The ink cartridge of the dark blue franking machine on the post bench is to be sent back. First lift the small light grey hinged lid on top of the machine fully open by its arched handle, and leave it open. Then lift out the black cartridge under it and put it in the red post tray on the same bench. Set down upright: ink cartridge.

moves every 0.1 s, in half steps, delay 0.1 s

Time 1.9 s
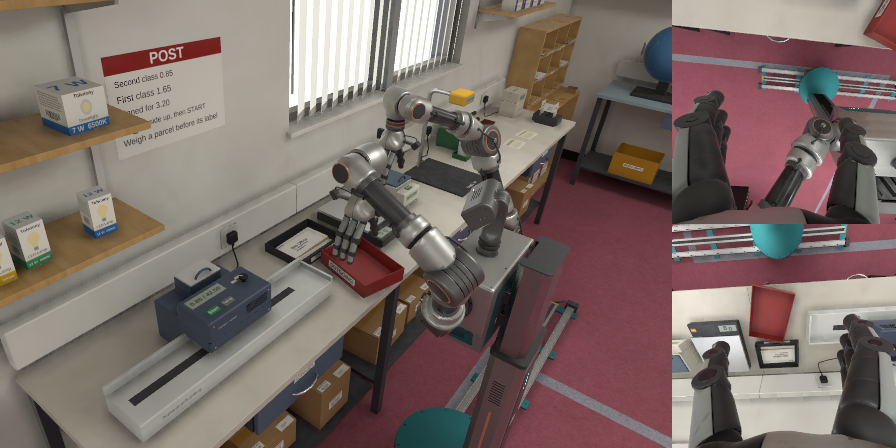C531 R550682626500600500441500419126t500425645i523574647m500574647r477574647e625659647 L523687529500600500559500580126t500576645i523426647m500426647r477426647e570670473

hold
Ri500503499r500503499
Ri500511495r500511495
Ri500517491r500517491
Ri500521487r500521487
Ri500516489r500516489
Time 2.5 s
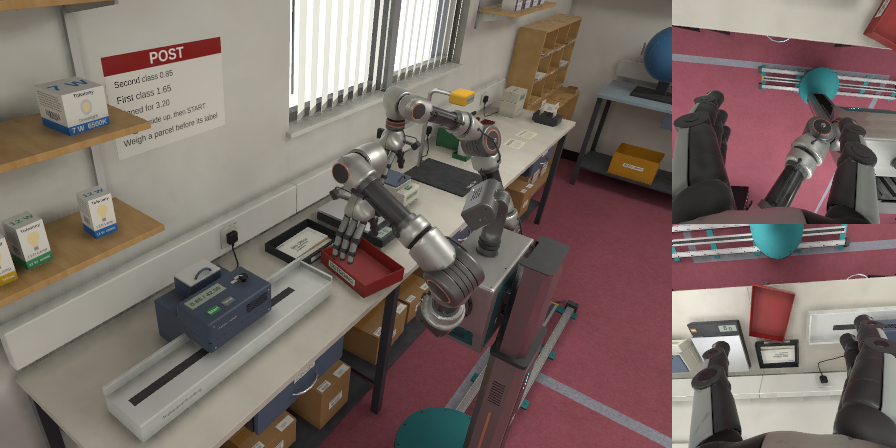C531 R550682626500600500441500419126t500425645i523586641m500574647r477586641e625659647 L523687529500600500559500580126t500576645i523426647m500426647r477426647e570670473

Ri500511492r500511492
Ri500507495r500507495
Ri500505496r500505496
hold
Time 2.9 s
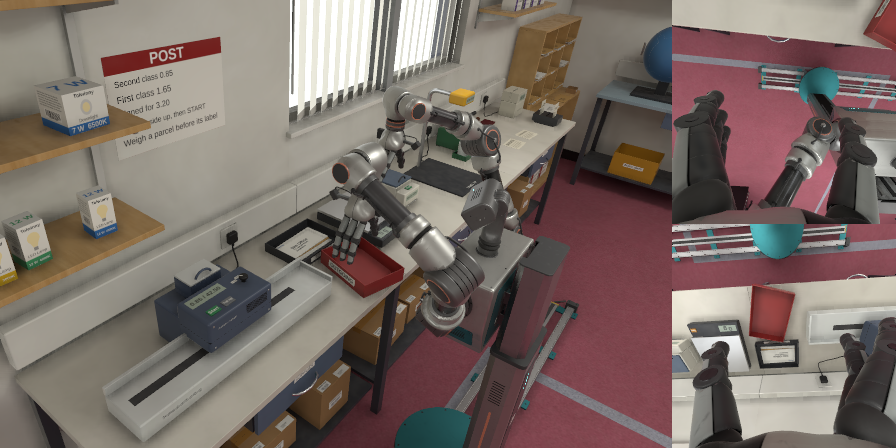C531 R550682626500600500441500419126t500424645i523602630m500574647r477602630e625659647 L523687529500600500559500581126t500576645i523426647m500426647r477426647e570670473

R500498500 L500498500
R500490500i500502498r500502498e500490500 L500490500e500490500
R500480500e500478500 L500480500e500480500
R500472500e501470501 L500472500e500470500
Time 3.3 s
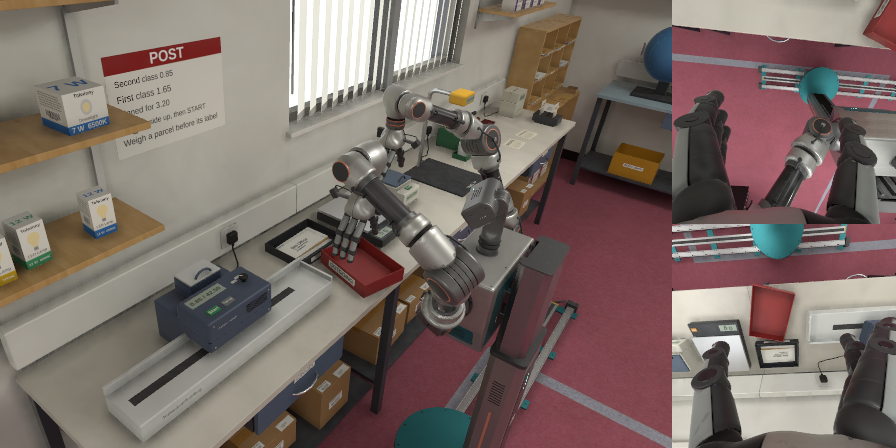C531 R550680626500600500441500419126t500424645i523600631m500574647r477600631e625659646 L522685529500600500559500580126t500576645i523426647m500426647r477426647e570669474

R500464500e500464500 L500464500e500464500
R500456500e499460499 L500456500e499458501
R500450500i500503497r500503497e496460496 L500450500e499456504
R500452500e497462497 L500452500e500458503
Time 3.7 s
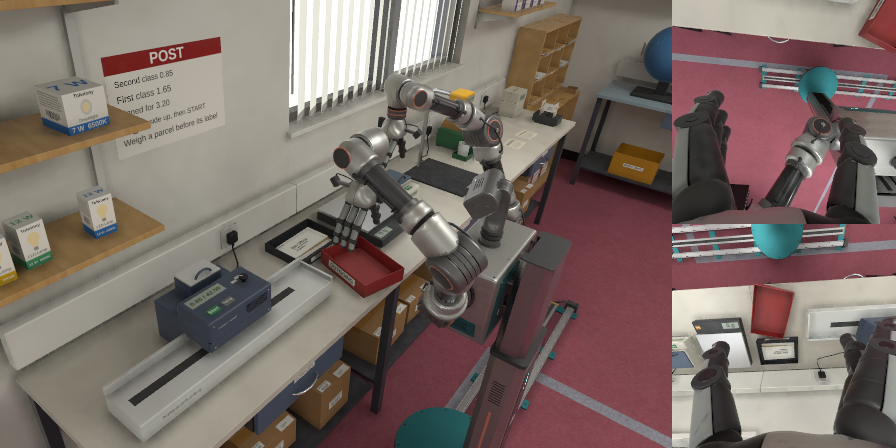C531 R550671626500600500441500419126t500424645i523601631m500574647r477601631e624651646 L522676529500600500559500581126t500576645i523426647m500426647r477426647e570661474

R500458500e500462500 L500458500e501460501
R500460500e500460500 L500460500e500460500
R500460500e500460500 L500460500e500460500
R500462500e501460501 L500462500e500460500
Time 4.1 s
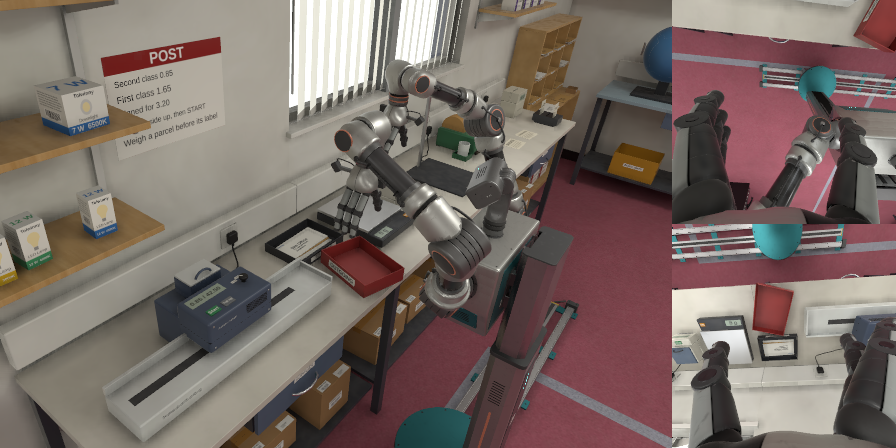C531 R550661626500600500441500419126t500424645i523601631m500574647r477601631e624642646 L523667529500600500559500580126t500576645i523426647m500426647r477426647e570652474

R500460500e500460500 L500462500e500460500
R500462500e501460501 L500462500e499460499
R500460500e500460500 L500460500e500460500
R500460500e500460500 L500460500e500460500
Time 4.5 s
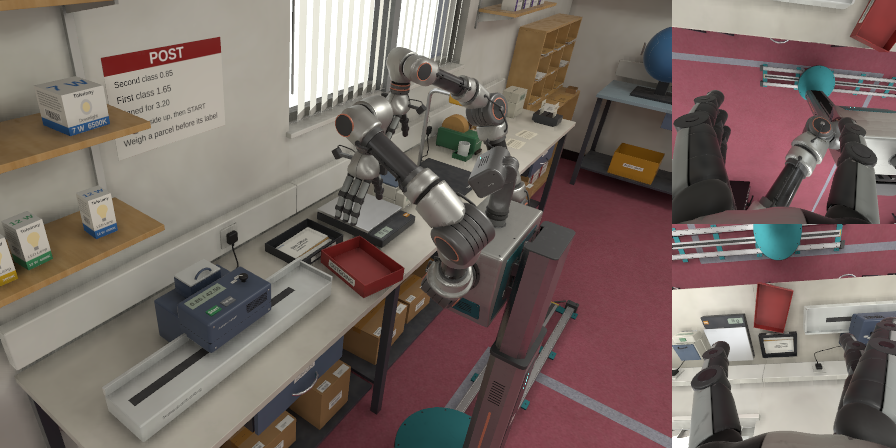C531 R550652626500600500441500419126t500424645i523601631m500574647r477601631e624633646 L523658529500600500559500580126t500576645i523426647m500426647r477426647e570643474

R500460500e500460500 L500460500e500460500
R500462500e501460501 L500462500e500460500
R500462500e500460500 L500462500e500460500
R500460500e500460500 L500460500e500460500
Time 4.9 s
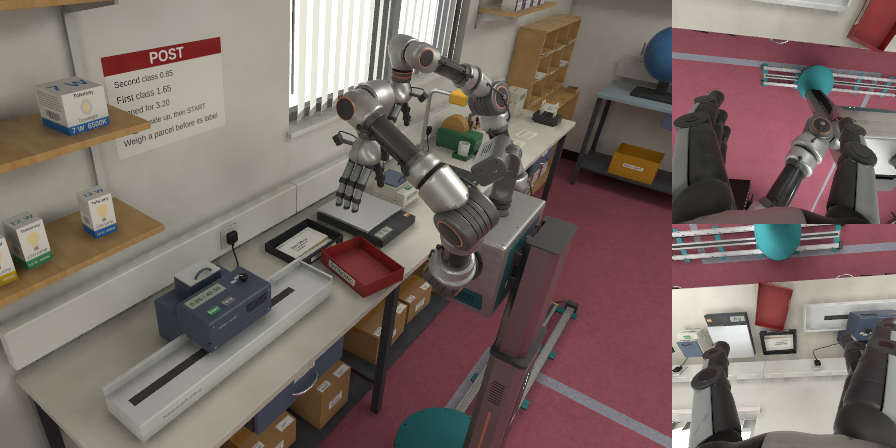C531 R550643626500600500441500419126t500424645i523601631m500574647r477601631e624624646 L523649529500600500559500581126t500576645i523426647m500426647r477426647e570634474

R500460500e500460500 L500460500e500460500
R500460500e500460500 L500460500e500460500
R500460500e500460500 L500460500e500460500
R500460500e500460500 L500460500e500460500
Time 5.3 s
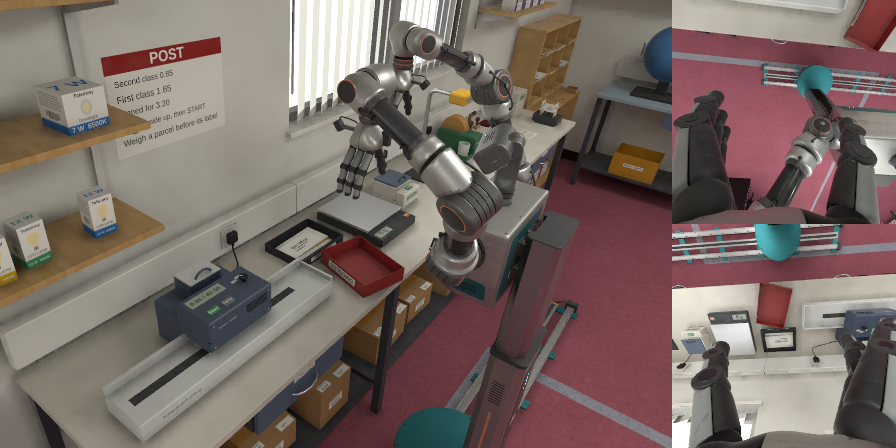C531 R550634626500600500441500419126t500424645i523601631m500574647r477601631e624615646 L523640529500600500559500581126t500576645i523426647m500426647r477426647e570625474

R500460500e500460500 L500460500e500460500
R500460500e500460500 L500460500e500460500
R500462500e501460501 L500462500e499462499
R500468500e504460504 L500468500e499464496
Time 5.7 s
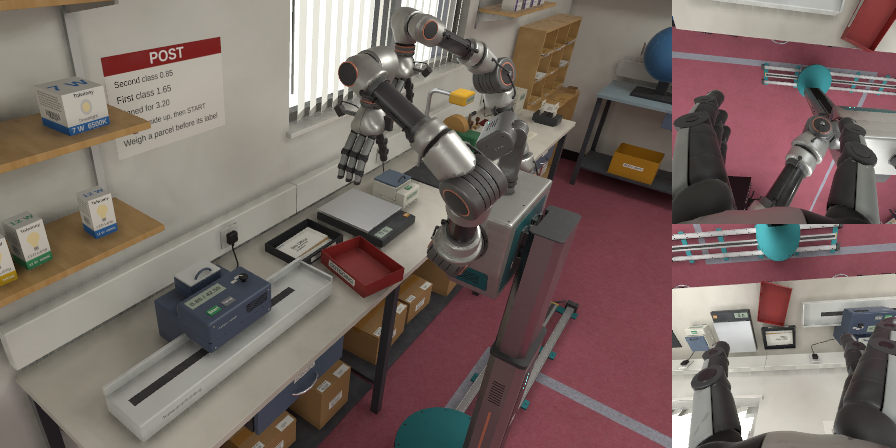C531 R550625626500600500441500419126t500424645i523601631m500574647r477601631e624606646 L523631529500600500559500581126t500576645i523426647m500426647r477426647e570616474

R500476500e506462506 L500476500e500468494
R500484500e504476504 L500486500e501478496
Re501492501 L500494500
hold
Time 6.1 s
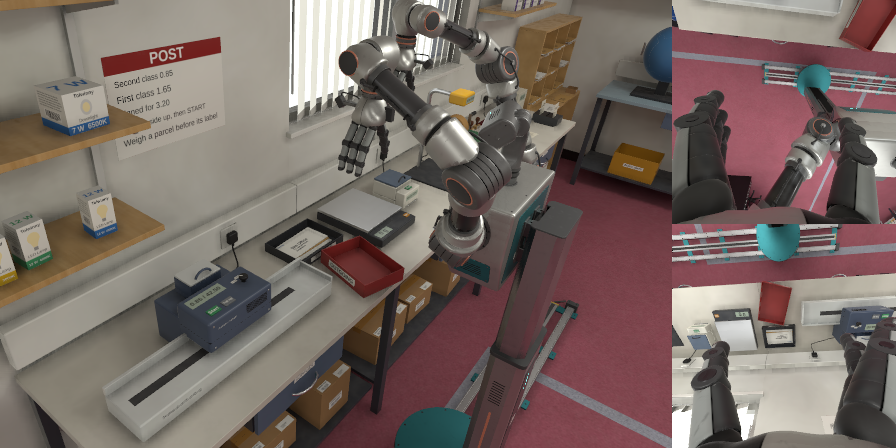C531 R550621626500600500441500419126t500424645i523601631m500574647r477601631e625598647 L523627529500600500559500580126t500576645i523426647m500426647r477426647e570609473

hold
hold
hold
hold
B500505505
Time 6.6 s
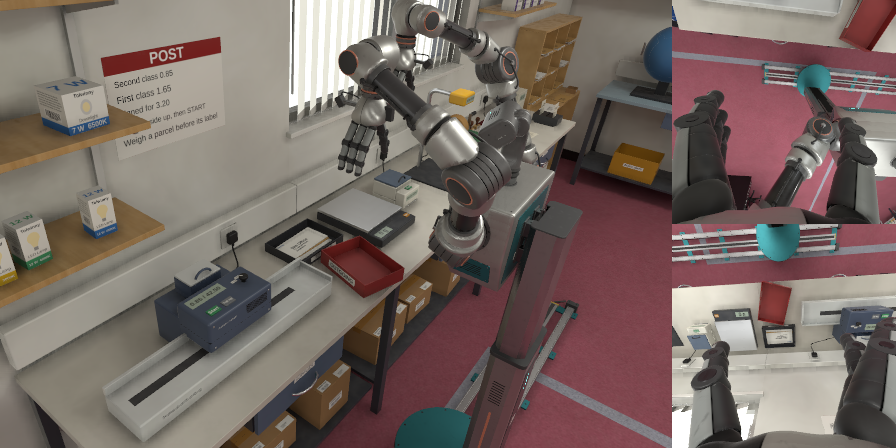C531 R550621626500600500441500419126t500424645i523601631m500574647r477601631e625598647 L522626529500600500559500580126t500576645i523426647m500426647r477426647e570609473

B500512514
B501520523
B501528531
B501535539
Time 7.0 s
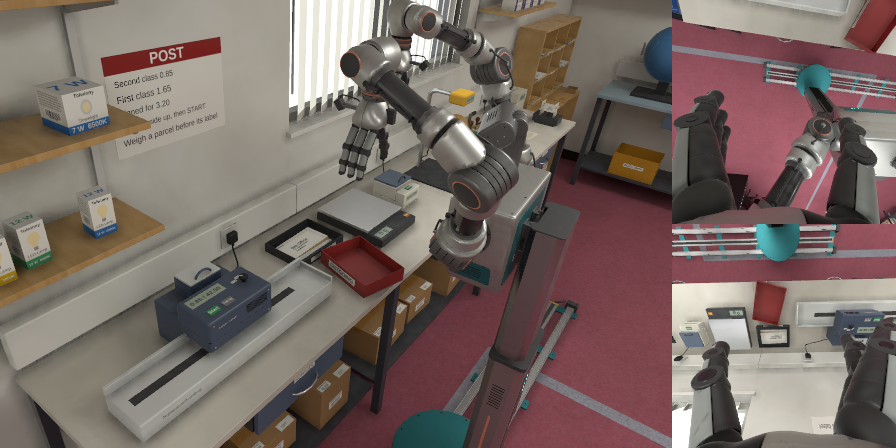C531 R544621618500600499445499416126t500424645i523601631m500574647r477601631e619598642 L522626519499600500555501583126t500576645i523426647m500426647r477426647e571609467

B504542547
B506549553
B508554558
B512558563
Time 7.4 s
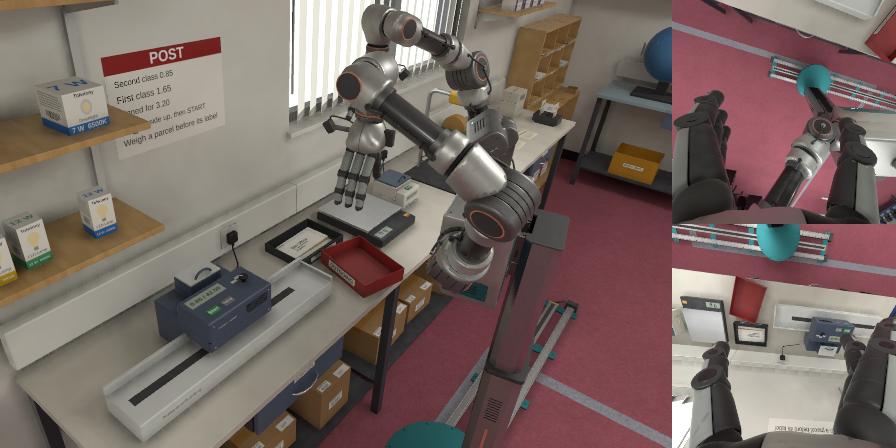C531 R525621587500600500458500409126t500424645i523601631m500574647r477601631e597598625 L518626486500600500542500591126t500576645i523426647m500426647r477426647e575609445

B515561567
B519563570
B523564571
B527563571
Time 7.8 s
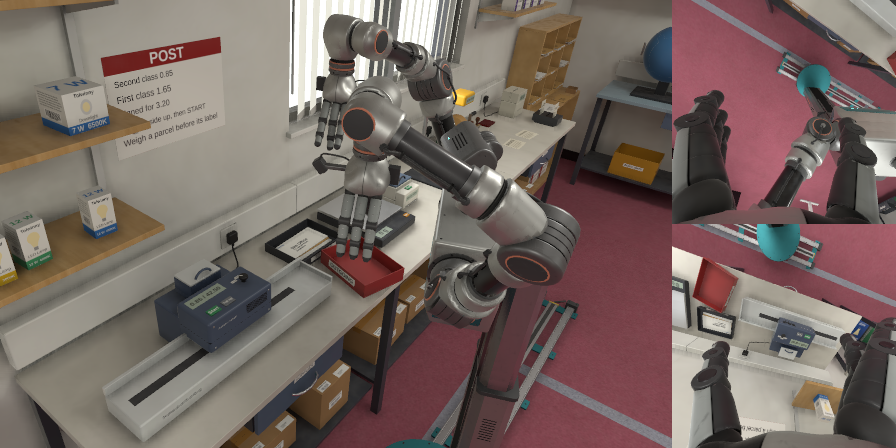C531 R502621543500600500478500402126t500424645i523601631m500574647r477601631e566598596 L516626442500600500522500598126t500576645i523426647m500426647r477426647e581609415

B530560570
B531556569
B533552566
B534546561
